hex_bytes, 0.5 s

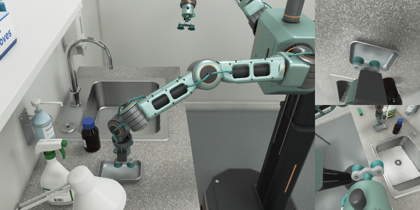R 132 482 1279, -10 71 -70, -99 -2 12, 40. L -115 808 764, 1 100 -1, -100 1 0, 40. Camera 861, 0 58 82, 100 -1 0

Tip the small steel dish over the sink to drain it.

8008008008008008000007C8823A258038027E5000
